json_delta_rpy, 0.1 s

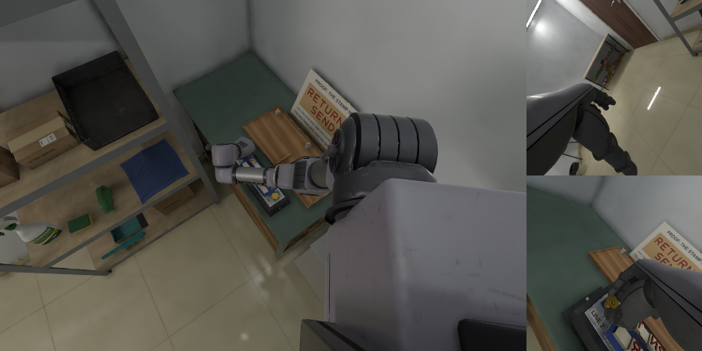R 314 -543 858, -1 -5 -100, -42 -91 5, 20, tips 14 31 124, 22 65 125, 5 66 125, -12 41 58, -27 38 54. L 276 280 932, -1 34 -94, -92 -37 -12, 96, tips 15 12 123, 26 -105 124, 5 -106 125, -16 -106 122, -40 -102 103. Base. Head -83 66. Camera 167 -59 1751, 5 -40 -91, -99 -12 0

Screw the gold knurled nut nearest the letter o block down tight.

{"right": {"position": {"x": -0.5, "y": 0.3, "z": 0.0}, "rotation": {"roll": 0.0, "pitch": 0.0, "yaw": -1.7}, "grip": 0.05}}
